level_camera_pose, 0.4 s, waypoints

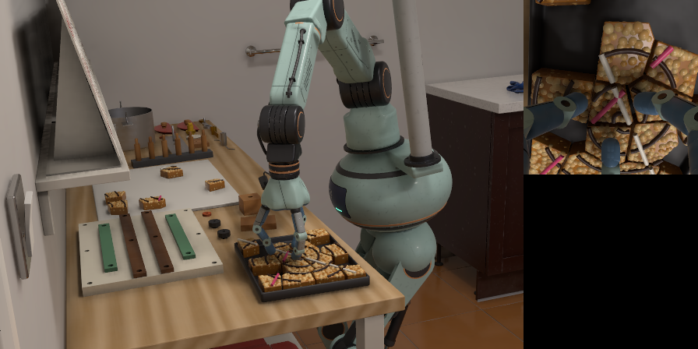R 22 518 1241, -1 100 -1, 100 1 -5, 47, tips 0 -31 146, 27 15 146, -27 16 146. Base. Camera 1418, -2 28 96, 100 6 0
R506629560499600499600501495047t500500500i500500500m500500500 B500500500

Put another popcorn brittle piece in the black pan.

R501624566499600499599501488047
